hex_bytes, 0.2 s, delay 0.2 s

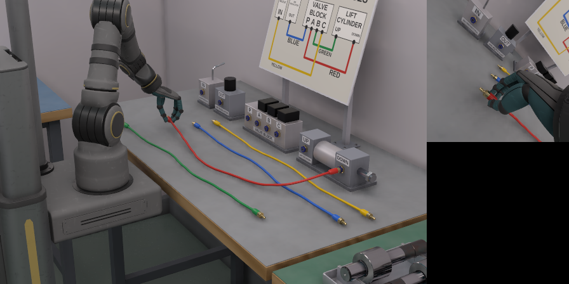R -136 717 1927, 0 100 0, 97 0 26, 7, tips 13 28 104, 21 48 105, 6 48 105. Base. Camera 1617, 0 38 92, 100 1 0

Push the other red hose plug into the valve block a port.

77B9207CB805805A34FFF800800800800800800800800800800800800
